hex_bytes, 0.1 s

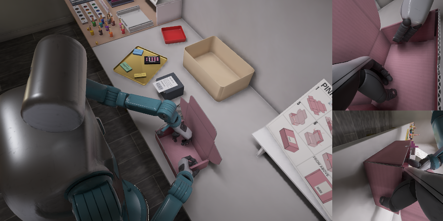R 139 992 398, 68 68 27, -39 4 92, 10, tips 16 35 123, 22 61 124, 4 60 123. L 73 1009 537, -18 98 3, -96 -18 22, 21, tips 15 -29 124, 21 -65 125, 4 -64 125. Base. Camera 1030, 1 81 58, 100 -1 0

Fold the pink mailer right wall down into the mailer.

8007FE807800800800FFF8028117F1800800800800800800800800800800800800B39800800800800800800800800800800800800
